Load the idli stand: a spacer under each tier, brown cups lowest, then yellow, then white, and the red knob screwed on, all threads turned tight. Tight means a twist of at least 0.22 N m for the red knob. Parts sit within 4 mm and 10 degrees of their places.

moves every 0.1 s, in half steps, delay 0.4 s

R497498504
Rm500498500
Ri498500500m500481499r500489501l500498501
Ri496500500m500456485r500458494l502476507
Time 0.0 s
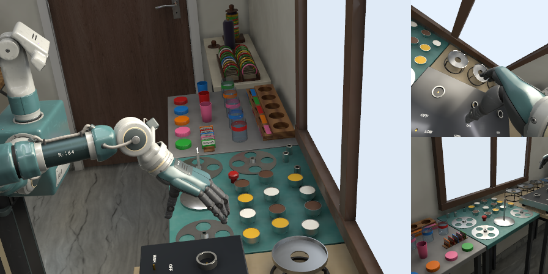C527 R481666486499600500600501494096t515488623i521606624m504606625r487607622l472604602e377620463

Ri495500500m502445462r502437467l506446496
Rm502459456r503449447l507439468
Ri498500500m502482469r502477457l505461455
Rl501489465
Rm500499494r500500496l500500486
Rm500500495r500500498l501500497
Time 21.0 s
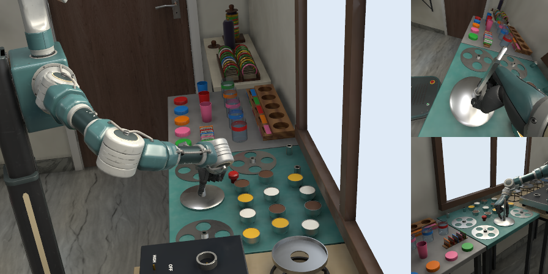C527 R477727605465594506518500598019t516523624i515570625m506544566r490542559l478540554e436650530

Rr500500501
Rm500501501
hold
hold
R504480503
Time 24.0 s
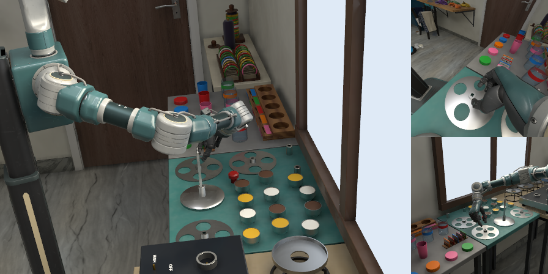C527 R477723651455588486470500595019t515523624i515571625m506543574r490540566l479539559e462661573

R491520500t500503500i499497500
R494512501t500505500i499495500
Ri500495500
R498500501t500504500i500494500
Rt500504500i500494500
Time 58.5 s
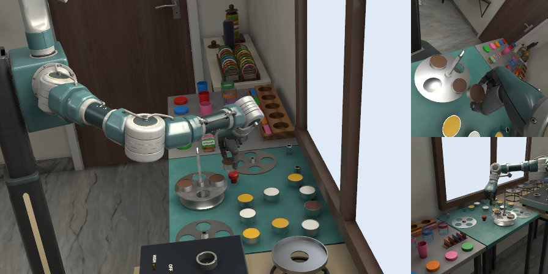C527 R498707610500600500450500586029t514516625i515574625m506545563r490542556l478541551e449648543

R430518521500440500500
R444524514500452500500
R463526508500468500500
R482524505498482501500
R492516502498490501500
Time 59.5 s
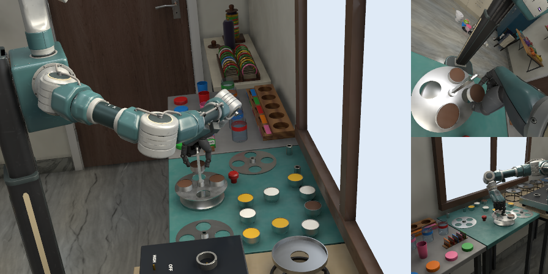C527 R474714619500600500402500518029t514516625i515574625m506545563r490542556l478541551e456652553

hold
R497500499
R496504497
R496510497
R496512497
R496510497
R496510497
R497510499
R498512501
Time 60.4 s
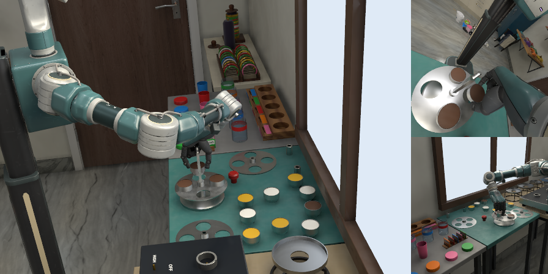C527 R474715619500600500402500518029t514516625i515574625m506545563r490542556l478541551e456652553

R498510501
R496510502
R496510502e501500502
R498512501e501500502
R498508501t501506499i501494499e501500502
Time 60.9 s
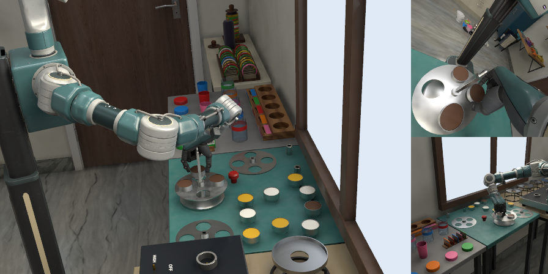C527 R474718618500600500402500518029t514516625i515574625m506545563r490542556l478541551e455653553

Rt501500500i500499500e501500502
Rt500499500i500501500
Rt500499500i500502500
Rt500498500i500502500
Rt500497500i500503500
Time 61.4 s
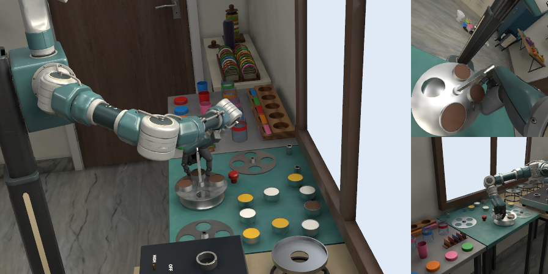C527 R474721618500600500402500518029t515516625i515575625m506545563r490542556l478541551e455654553

Rt500494500i500507500m500499504r500500503l500500502
Rt500497500m500499506r500499504l500499503
Rm500500507r501497505l501498506
Rm500500506r500499506l500499503
Rm500500505
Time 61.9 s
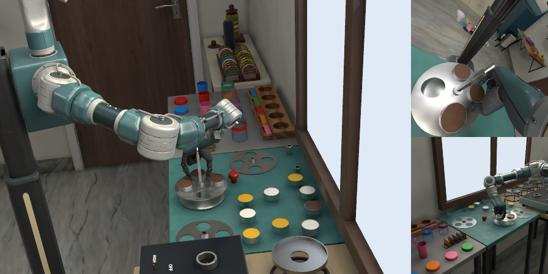C527 R473721618500600500402500518035t515512625i515578625m506545563r490542556l478541551e455654554

Rm500499504r500501503l500500502
Rr500500502
Rm500500501
Rr500500501l501500502
hold
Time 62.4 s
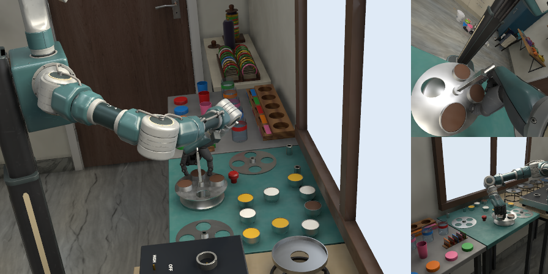C527 R473721618500600500402500518039t515509625i515584625m506544573r490540564l478540556e455654554

hold
R507480496500502500500
R517464489500508500500t500499500i500501500l500499501
R534456480497528499500
R543464475494548501500
R551472473492564502500
R552480470493568504500
R550486471494570505500e485490476
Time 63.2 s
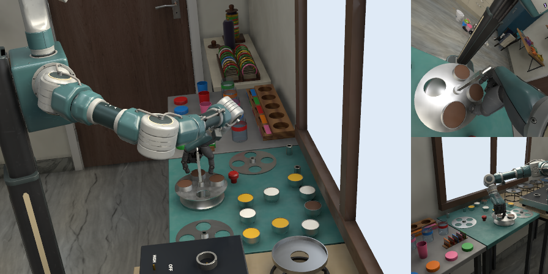C527 R475717617500600500402500520039t515509625i515584625m506544574r490540566l479539559e455652553

R549488472494570505500e486490478
R547490473496570505500e482488474
R545492474496570505500
R543494475497570506500
R542494476497570508500
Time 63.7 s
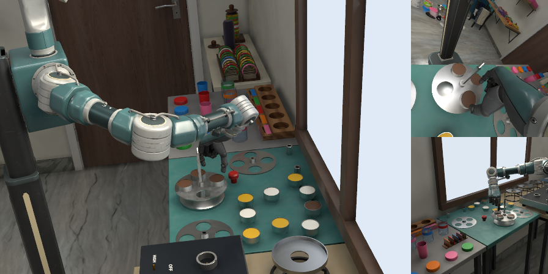C527 R488711610495600495424500565040t515509625i515585625m506544574r490540566l479539560e452650547

R540496477499570507500
R539496475499570507500
R539496475499570507500
R539496475501570506500
R538500478503570505500e479488477
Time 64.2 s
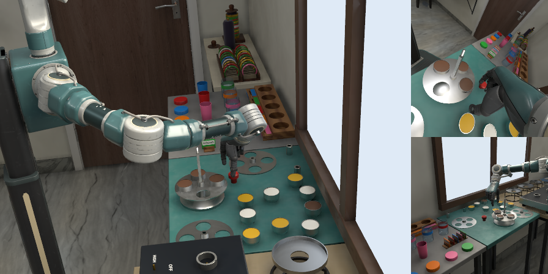C527 R499709603486599497475500597040t515509625i515585625m506544574r490540566l479539560e448648541

R535500477503570505500
R537498476504570507500
R535500477505570506500
R535500477505570506500
R535500477506570503500
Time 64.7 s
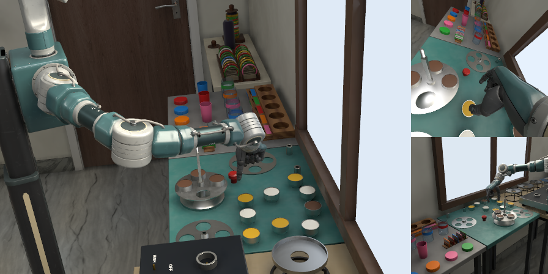C527 R509709597480598508535500594040t515509625i515585625m506544574r490540566l479539560e442646535

R535500477506572503500
R533502476506572503500
R534502478508572503500
R536502479509570500500
R536504479509570500500
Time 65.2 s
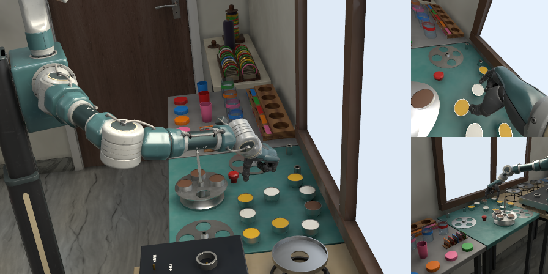C527 R520709591484596523582500557040t515509625i515585625m506544574r490540566l479539560e437644530

R535504477509572500500e515498510
R535506477508572498500
R538504478507572496500
R540508477507572496500
R543508478507572496500
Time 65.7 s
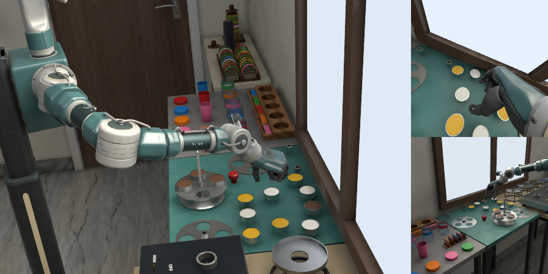C527 R530710586500594534600500500040t515509625i515585625m506544574r490540566l479539560e435643529

R544512477506572495500
R545514479506570495500
R546518480505566493500e549522560
R543520482503560494500
R533520490502546495500
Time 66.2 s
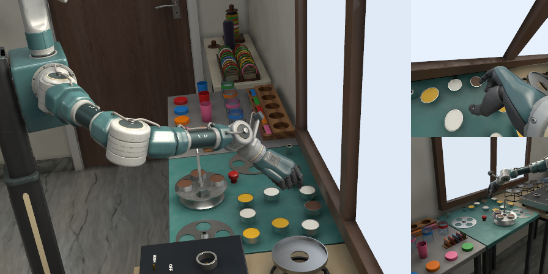C527 R541712580523591533582500442040t515509625i515585625m506544574r490540566l479539560e441646534

R518520495501532497500
R508512498501518497500
R502506499
R498500501499502498500
hold
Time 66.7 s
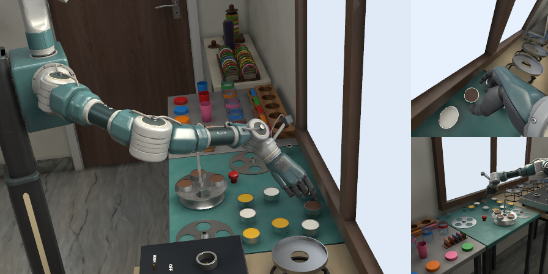C527 R552717574542589519542500409040t515509625i515585625m506544574r490540566l479539560e452651548

hold
hold
hold
R501514502
R503532501501500502500
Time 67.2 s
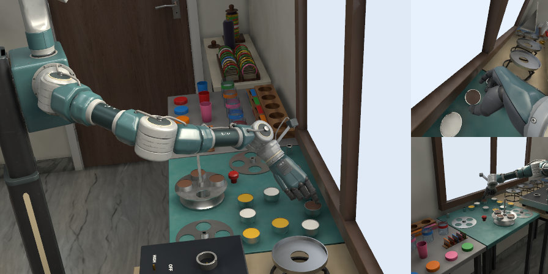C527 R554719574545588516534500406040t515509625i515585625m506544574r490540566l479539560e454653551

R505544504
R507540505t500502500i500498500
R505532504t500504500i500495500
R504520503
R501510502t500504500i500495500
Rt500503500i500495500
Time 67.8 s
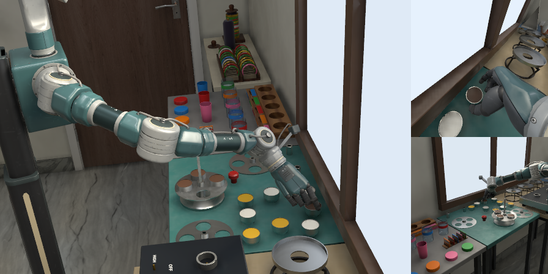C527 R555726574544588516534501406040t515509625i515585625m506544574r490540566l479539560e455655554

R496498502t500503500i500495500
Rt500504500i500495500
Rt500504500i500494500
Rt500502500i500497500
Rt501506499i501493499m500500498r500500499l500501498
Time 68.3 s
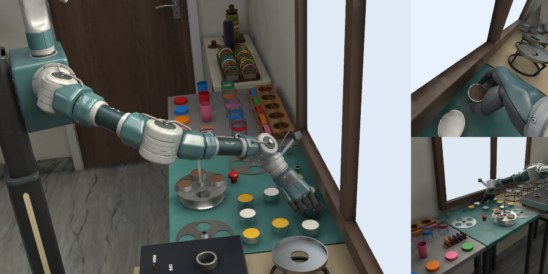C527 R556730574544588516534501406031t515514625i515577626m506544574r490540566l479539560e456658557

Rt501511498i501489498m500500497r500500497l501500497
Rt501512498m500500497l501500497
R492490502t501514498i502487497m500500497r500500497l501501497
R481478503497500499500m500500497r500500497l501500497
R463464503497494499500m500500497l500500498e485476463
R442456506497484499500t501513499i501488498m500500497r500500497l500500498e470466439
R420452511500470500500
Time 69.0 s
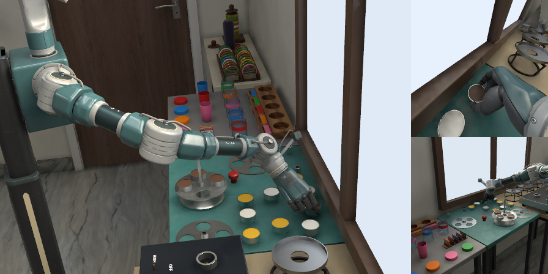C527 R556730574544588516534501406028t515516624i515574626m507544571r490540564l479539557e456658557

R400452516500458500500m500500497r500501497l500501498
R388456518501446502500
R383462523501440502500t501513498i501487498m500500497r500501498l500501498
R386468524501436502500
R387472525500434500500
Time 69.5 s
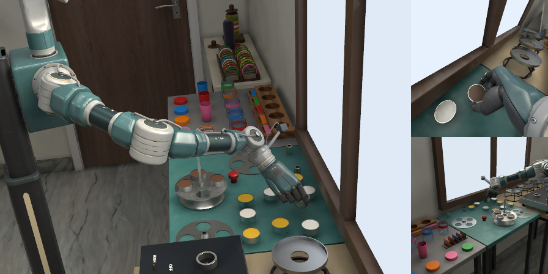C527 R546722576543588519543499410028t515516625i515574625m507544567r490540559l479540554e450652545

R389478525500434500500m500501499r499501499l500501499
R387482525501434502500
R385486526501434502500
R382492528501436502500
R389500529502444499500
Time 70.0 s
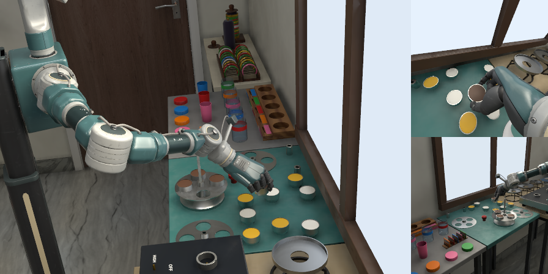C527 R518713582528589537581499441028t515516625i515574626m507544563r490541557l478541552e428643524

R403510526502456499500
R427520520500468500500
R455526513501478502500
R477522508501488502500
R490514503500494500500
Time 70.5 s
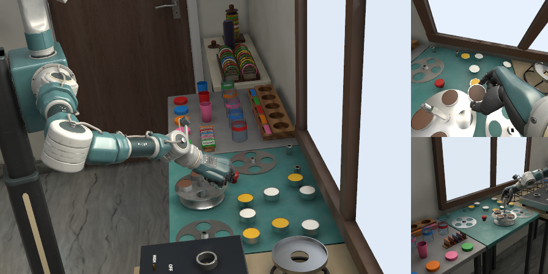C527 R489710588505589546600500490028t515516625i515574626m507545563r490542556l478542551e409635515

R493506504
hold
hold
hold
hold
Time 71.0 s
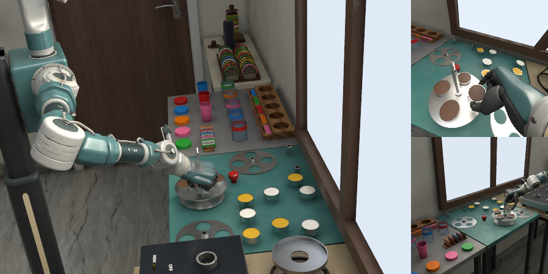C527 R479715591497589546600500508028t515516625i515574626m507545563r490542556l478542551e406633514

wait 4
Rt500512498r500501499
hold
hold
R497502504
R498506505
R499510507501500502500
R499510507
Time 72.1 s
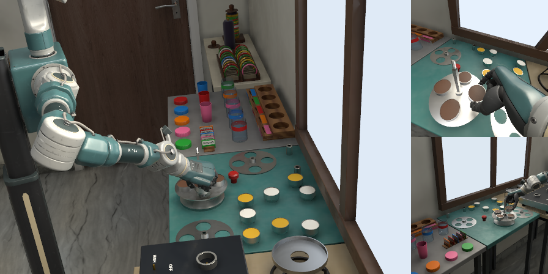C527 R478715591497589546600500508028t515516624i515574626m507545563r490543556l478542551e406633514

R498512505
R496512502
R498512501
R498510501
R499510503
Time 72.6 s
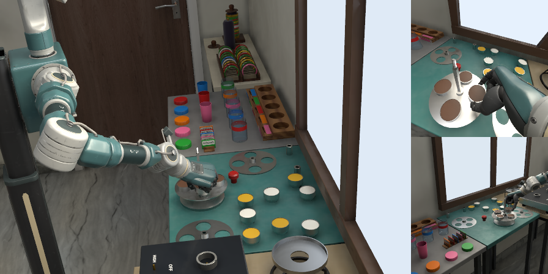C527 R479717592496588547600500508028t515516624i515574626m507545563r490543556l478542551e408634515

R496512502
R496510502t500507499i501494499
Rt500499500i500499500
Ri500501500
Rt500499500i500502500
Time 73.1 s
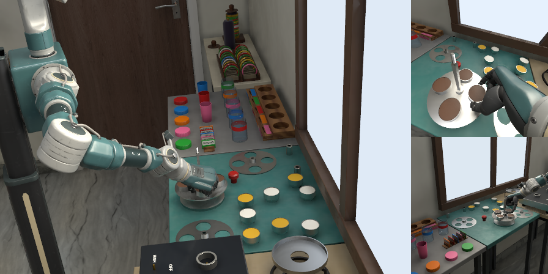C527 R479720592496588547600501508028t515516624i515574626m507545563r490543556l478542551e409635515

Rt500498500i500502500
Rt500497500i500503500
Rt500494500i500508500m500499504r500499504l500499503
Rt500497500i500507500m500498507r500499503
Rm500498507r500498507l501498506
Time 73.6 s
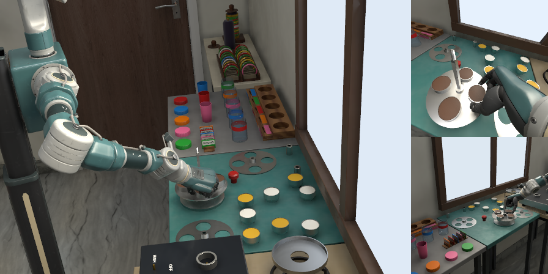C527 R479721592496588547600500508031t515514624i515576626m507545563r490543556l478542551e410636515

Rm500500506r500499504l500499503
Rm500501505l500500503
Rr500500502l500500502
Rr500500502
Rr500500502
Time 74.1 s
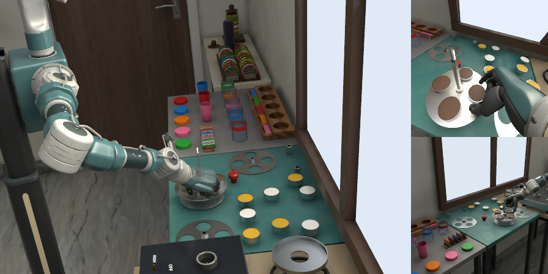C527 R479721592496588547600500508039t514509624i515584626m507543569r490541560l478540554e410636515

Rr500500502l501500501
hold
Rl501500501
R498496501
R507482501l500499501
R519464501499502498500t500502500i500498500
R548454513501512497500t500508500i500493500
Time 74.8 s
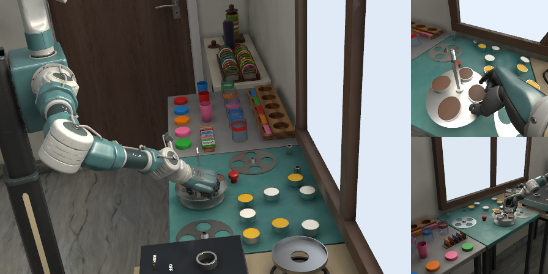C527 R479721592496588547600500508039t515509624i515584626m507544574r490541565l479540559e410636515

R574454529500526500500t500511500i500489500
R598464545500538500500t500511500i500490500
R612474554500546500500t501503499i501495499l500500499
R616484561499552498500t500499500i500497500l501500500e610540560
R617490563499558498500t500498500i500499500e621534581
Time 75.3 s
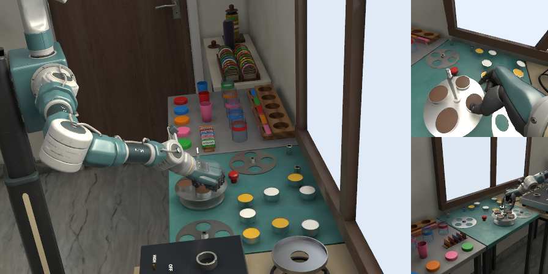C527 R485714593499588547600500503033t515514625i515579626m507544574r490541566l478539560e410635515

R616496566499560498500t500503500i500495500
R614504567499560498500t500502500i500499500
R612510568499558498500t500503500i500498500
R610518567499556498500i500502500
R602526561499548498500e577532638
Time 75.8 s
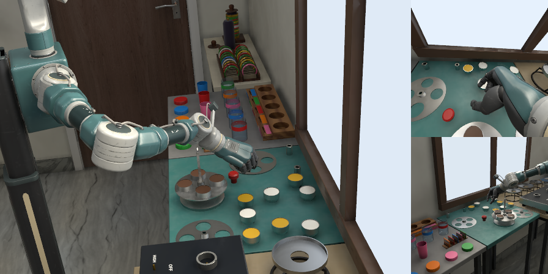C527 R514710607518588544592500461024t515519624i515572626m507544574r490541566l479539560e434644528

R590532555499540498500e557528630
R562530537499528498500e537522600
R534528523499516498500
R515518508499508498500
R506508503499504498500
